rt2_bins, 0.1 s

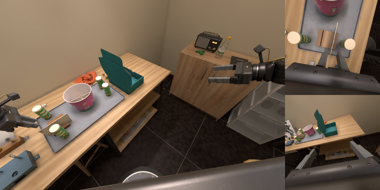R 480 -392 311, 59 67 -44, 72 -69 -8, 110. L 423 475 148, 20 -23 -95, -75 -66 0, 28. Base. Camera 128 -10 617, 65 -8 -75, -13 -99 0

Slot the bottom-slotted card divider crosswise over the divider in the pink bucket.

0 128 128 128 128 128 128 0 131 126 118 128 128 128 189 128 128 128
